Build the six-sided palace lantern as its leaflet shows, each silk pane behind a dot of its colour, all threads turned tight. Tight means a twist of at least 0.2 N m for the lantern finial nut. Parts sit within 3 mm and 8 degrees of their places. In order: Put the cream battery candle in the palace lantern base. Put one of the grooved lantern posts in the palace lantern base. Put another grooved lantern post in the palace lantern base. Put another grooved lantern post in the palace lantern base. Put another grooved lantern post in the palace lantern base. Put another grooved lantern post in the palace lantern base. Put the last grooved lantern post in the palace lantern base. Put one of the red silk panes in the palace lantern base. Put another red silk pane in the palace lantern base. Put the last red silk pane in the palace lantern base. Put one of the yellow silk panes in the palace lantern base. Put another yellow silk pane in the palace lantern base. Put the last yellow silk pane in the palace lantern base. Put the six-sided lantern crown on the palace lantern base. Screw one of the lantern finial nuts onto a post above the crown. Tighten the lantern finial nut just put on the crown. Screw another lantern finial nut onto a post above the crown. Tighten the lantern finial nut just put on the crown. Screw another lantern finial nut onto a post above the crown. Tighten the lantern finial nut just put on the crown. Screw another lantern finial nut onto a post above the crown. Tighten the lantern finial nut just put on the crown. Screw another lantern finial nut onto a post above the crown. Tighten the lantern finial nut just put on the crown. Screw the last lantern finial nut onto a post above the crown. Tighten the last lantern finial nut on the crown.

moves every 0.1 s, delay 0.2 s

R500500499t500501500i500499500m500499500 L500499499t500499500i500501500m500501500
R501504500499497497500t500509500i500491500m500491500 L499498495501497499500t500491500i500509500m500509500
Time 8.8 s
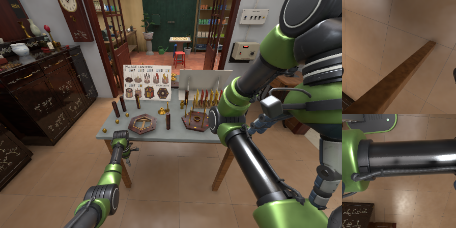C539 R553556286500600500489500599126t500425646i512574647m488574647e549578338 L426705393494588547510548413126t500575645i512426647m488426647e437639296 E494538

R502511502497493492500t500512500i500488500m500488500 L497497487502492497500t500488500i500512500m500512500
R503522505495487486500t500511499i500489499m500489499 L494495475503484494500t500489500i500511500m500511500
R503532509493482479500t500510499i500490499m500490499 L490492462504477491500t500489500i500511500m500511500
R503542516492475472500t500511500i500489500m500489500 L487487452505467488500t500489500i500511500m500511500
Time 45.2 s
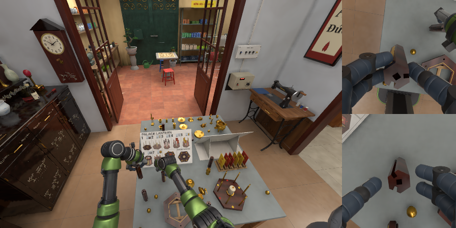C539 R487728373509599515586500449039t500471645i512527647m488527647e536656280 L454672350497598517598500520017t500517645i512485646m488480646e443660261 E494538

R500505498t500506499i500495499m500495499
Rt500501500i500499500m500499500
Rt500499501i500501501m500501501
Rt500498501i500502501m500502501
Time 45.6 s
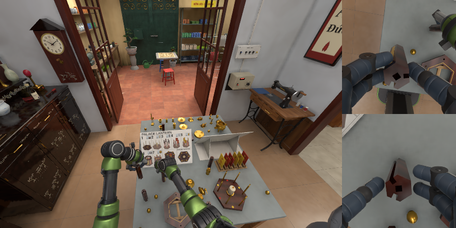C539 R486731372509598515586500449032t500475645i512524646m488524646e535655281 L454672350497598517598500520017t500517645i512485646m488480646e443660261 E494538

Rt500502501i500497500m500496500
Rt500504500i500495500m500494500
R501499499t500505500i500495500
Rt500505500i500495500m500495500
Rt500505500i500495500m500494500
Rt500499500i500495500m500499500
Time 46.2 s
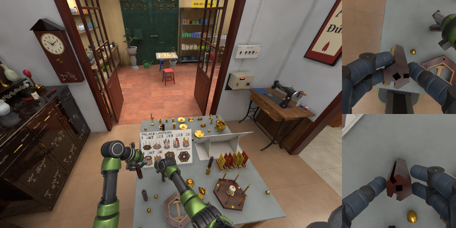C539 R486731372509598515586500449026t500477645i512521647m488520647e535655281 L454672350497598517598500520017t500517645i512485646m488480646e443660261 E494538

Rt500503499i500498499m500497499
Rt500508497i500496498m500494497
Rt500513495i500493497m500491496
Rt500510497i500494498m500493498
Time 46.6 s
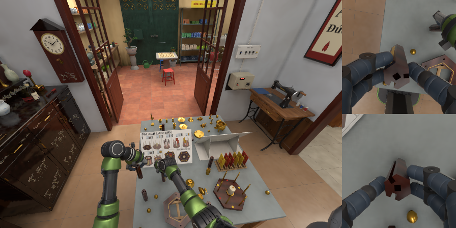C539 R487731372509598515586500449023t500478646i512517647m488518647e535655281 L454672350497598517598500520017t500517645i512485646m488480646e443660261 E494538

Rm500492498
hold
hold
R500488499
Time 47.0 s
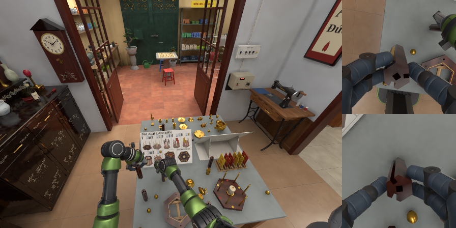C539 R487731372509598515586500449020t500481645i512517646m488518647e535655280 L454672350497598517598500520017t500517645i512485646m488480646e443660261 E494538

R500476499
R500460499
R501449499
R506439498501501500500
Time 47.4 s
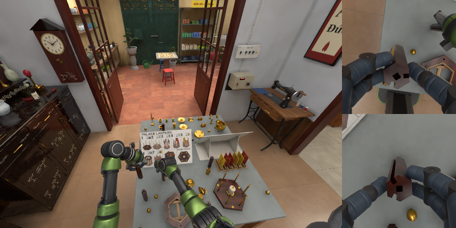C539 R487728372509598515586500449020t500481645i512517646m488518647e536656280 L454672350497598517598500520017t500517645i512485646m488480646e443660261 E494538

R514436496t500510497i500493498m500491497
R530441490502503500500t500511496i500492497m500490496
R546449486503505499500t500512496i500491497m500488496
R560461480504507499500
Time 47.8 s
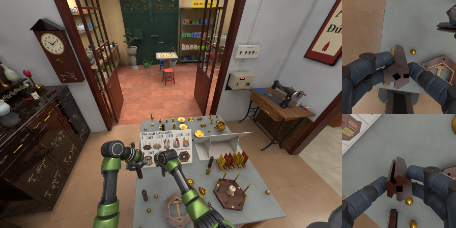C539 R489706372509598516586501449020t500481645i512517646m488518647e539658276 L454672350497598517598500520017t500517645i512485646m488480646e443660261 E494538

R568470478505508499500
R572477477505508499500
R573481477505509499500
R573483476504509499500
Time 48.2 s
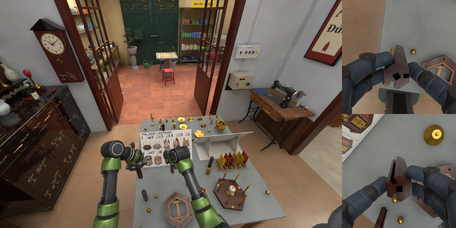C539 R506694367510597520582503443019t500481645i512517646m488518647e545661267 L454672350497598517598500520017t500517645i512485646m488480646e443660261 E494538

R573484475504510499500
R574485476503510499500
R574486475502510500500
R574488474501510500500
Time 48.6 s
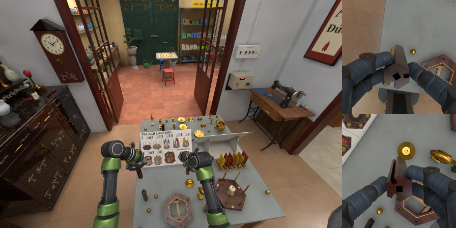C538 R534687358513596525575507434019t500481645i512517646m488518647e553664251 L454672350497598517598500520017t500517645i512485646m488480646e443660262 E494538

R573489473500510500500
R573490473498510500500
R573491472497510501500
R573492472495510501500
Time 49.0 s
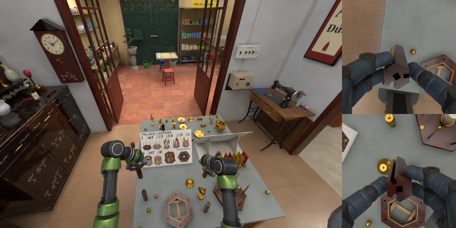C538 R559682349515596524567508426019t500481645i512517646m488518647e554664244 L454672350497598517598500520017t500517645i512485646m488480646e443660262 E494538

R574493472495510501500
R574495472494510501500
R574497472494510501500
R571502473494510501500
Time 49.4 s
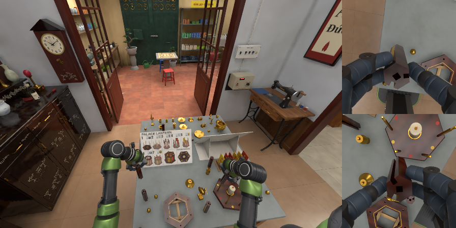C538 R585680340515597518557506418019t500481645i512517646m488518647e554664246 L454672350497598517598500520017t500517645i512485646m488480646e443660262 E494538

R565506475495509500500
R546515481496506500500
R526520489
R510517495
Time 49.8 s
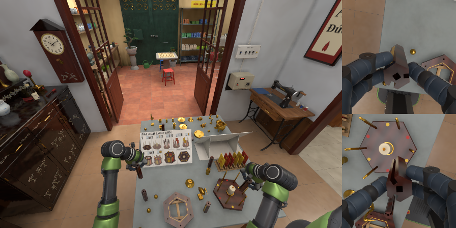C538 R606680332515598511549502413019t500481645i512517646m488518647e558664250 L454672350497598517598500520017t500517645i512485646m488480646e442660262 E494538

R502508498499501499500
Rt500508498i500495499m500491497
hold
Ri500495498
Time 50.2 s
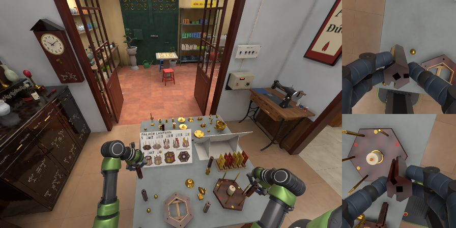C538 R612686329515598508547500411019t500481645i512517646m488518647e559664250 L454672350497598517598500520017t500517645i512485646m488480646e442660262 E494538

hold
R500501499499502501500
R500503499498504502500
R500502499498504502500
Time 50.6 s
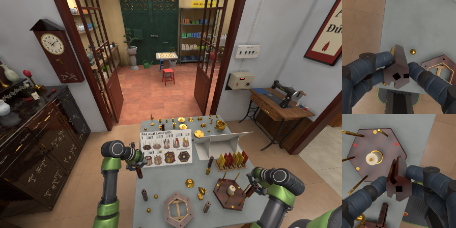C538 R612686329516598507546499411020t500480645i512517646m488518647e559664250 L454672350497598517598500520017t500517645i512485646m488480646e442660262 E494538

hold
hold
hold
hold
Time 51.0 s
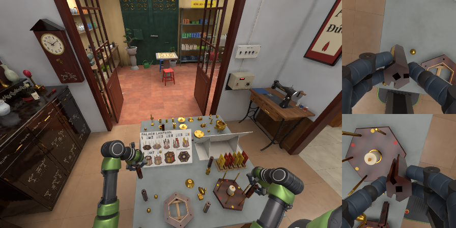C538 R613687329514599505543498410020t500480645i512517646m488518647e559664251 L454672350497598517598500520017t500517645i512485646m488480646e442660262 E494538

hold
R498499498
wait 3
R500500499
R500502499500500501500
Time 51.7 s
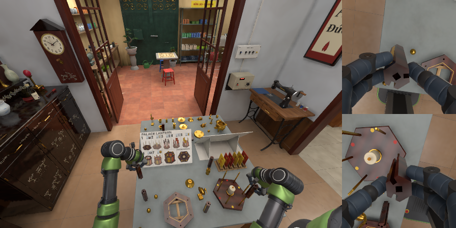C538 R612687329514599505542498409020t500480645i512517646m488518647e559664251 L454672350497598517598500520017t500517645i512485646m488480646e442660262 E494538

R500504499501500502500
R500505499
R500505499
R499505499
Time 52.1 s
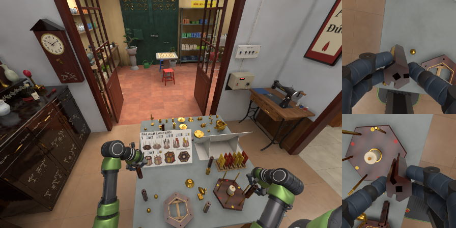C538 R612688329512599505542500409020t500480645i512517646m488518647e559664251 L454672350497598517598500520017t500517645i512485646m488480646e442660262 E494538

R499505499
R499506499
R499506499
R499506499
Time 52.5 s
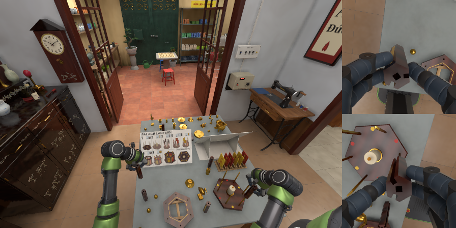C538 R612690329512599506543500409020t500480645i512517646m488518647e559664250 L454672350497598517598500520017t500517645i512485646m488480646e442660262 E494538

R500506499
R500506498
R500505498
R499505498
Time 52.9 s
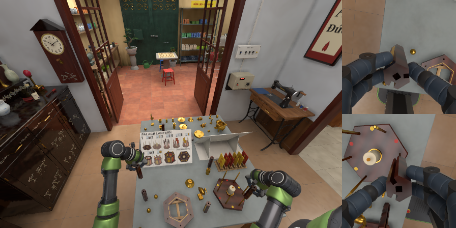C538 R612693329512599505542500409020t500480645i512517646m488518647e558664250 L454672350497598517598500520017t500517645i512485646m488480646e442660262 E494538

R499505499
R499506499
R499505499
R500503499
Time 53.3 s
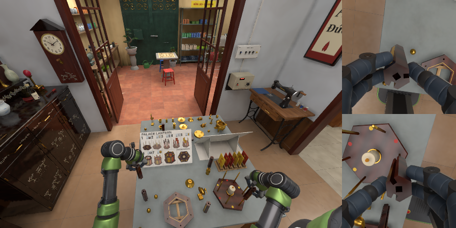C538 R612695329512599506542500409020t500480645i512517646m488518647e557664249 L454672350497598517598500520017t500517645i512485646m488480646e442660262 E494538

R500501499
hold
hold
R499509499
R499519499
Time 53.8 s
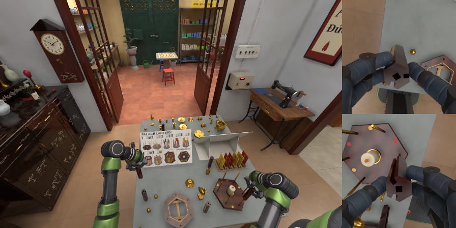C538 R612696329512599506542500409020t500480645i512517646m488518647e557664249 L454672350497598517598500520017t500517645i512485646m488480646e442660262 E494538

R499528499
R499531499500500500500
R499533498
R499533498
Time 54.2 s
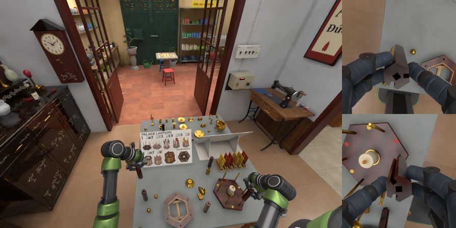C538 R612701330512599505542500409020t500480645i512517646m488518647e556664248 L454672350497598517598500520017t500517645i512485646m488480646e442660262 E494538

R499533498t500510496m500490496
R499532499t500511496i500494498m500489496
R500531499t500513495i500493498m500488496
R500529499t500512496
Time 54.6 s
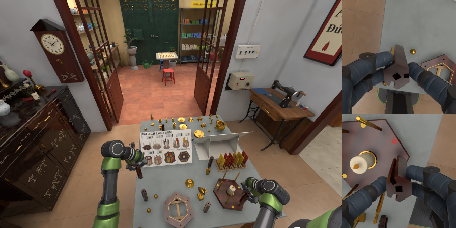C538 R612713329512599505542500409020t500481645i512517646m488518647e555664247 L454672350497598517598500520017t500517645i512485646m488480646e442660262 E494538

R500523499
R499516499t500510496i500494498m500489496
R499508499t500508497i500495499m500490497
Ri500496499m500491497
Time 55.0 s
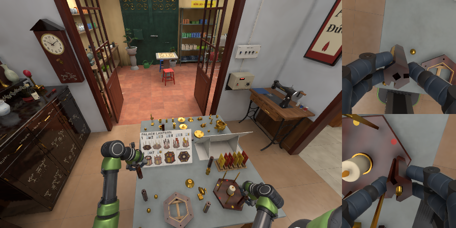C538 R612724329512599505542500409019t500481645i512517646m488518647e555664246 L454672350497598517598500520017t500517645i512485646m488480646e442660262 E494538

hold
hold
Rt500504499i500498500m500495499 L492499491500495500500
Rt500501500i500499500m500499500 L483499481500490500500
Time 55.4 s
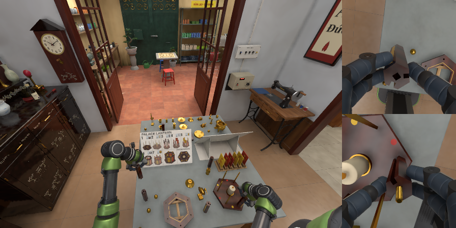C538 R612726330512599505542500409020t500481645i512517646m488518647e555664247 L454672350497598517598500520017t500517645i512485646m488480646e443660262 E494538

R500499499t500499500i500501500m500502500 L470500469500484500500
R500496498t500497500i500503500m500503500 L461500460500479500500
R499488498t500496500i500504500m500504500 L456500456500477500500
R499477499t500492500i500509500m500508500 L458499456500477500500
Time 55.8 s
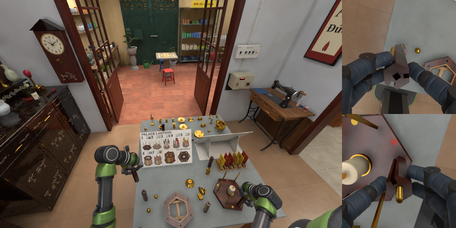C538 R612726329512599505542500409024t500479645i512519647m488520647e555664246 L446672341494598516593500535017t500517645i512485646m488480646e441662252 E494538

R499462499t500491500i500511500m500510500 L465499464500481501500t500491497i500503499m500511496
R496453500500498500500 L475499473500485501500t500490496i500504498m500512495
R479454502499492501500 L486500485t500488496i500505498m500513495
R459463504498484502500 L494500493t500492498i500502500m500510497
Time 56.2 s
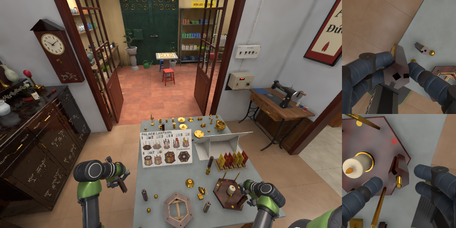C538 R612717330512599506543500409041t500471645i512528647m488528647e555664247 L434672330491598515583499555017t500517645i512485646m488480646e442664242 E494538

R440476504497477502500t500499500
R430486504497472502500
R425493504497470502500
R424496504497470502500
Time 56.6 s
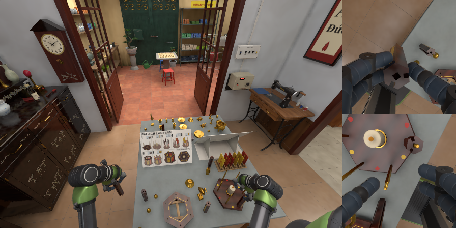C538 R594705331510599505563498422046t500468645i512531647m488531647e553664244 L431672327489598514580500559017t500517646i512484646m488480646e442664239 E494538

R424497504498470503500
R424498505498469503500 L500499499
R424499505498469503500
R423500505499469502500
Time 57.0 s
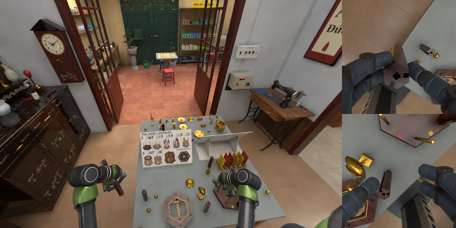C538 R568703333506600505586497450046t500468645i512531647m488531647e553664242 L432672327489598514580500559017t500517646i512484646m488480646e443664239 E494538

R423502505499469502500
R423503504500470503500
R423506504500470503500
R424507504500470503500
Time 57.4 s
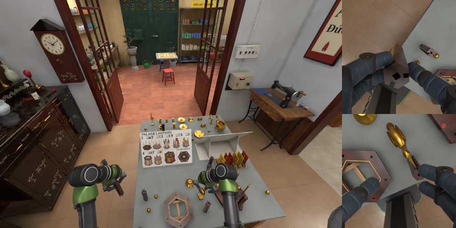C538 R542704335503600505599498485046t500468645i512531647m488531647e554664245 L431672327489598514581500559017t500517646i512484646m488480646e443664239 E494538

R424508504500470503500
R424508504501470503500
R423509504502470503500
R424510504502470503500
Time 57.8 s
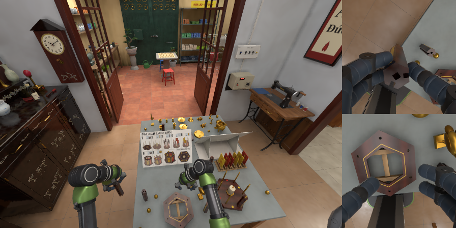C538 R515706337499600506598500520046t500468645i512531647m488531647e552664254 L431672327489598514581500559017t500517646i512484646m488480646e443664239 E494538

R424510503502471503500
R424509503503471503500
R424509503504472503500
R424509503504472504500
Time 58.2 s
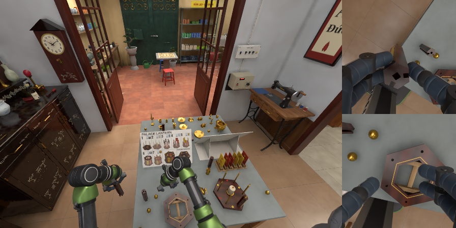C538 R492710338495600507587501549046t500468645i512531647m488531647e547662263 L432672327489598514581500559017t500517646i512484646m488480646e443664239 E494538

R428511503504473504500
R434512502504476504500
R454517500504483503500
R474520499502490503500
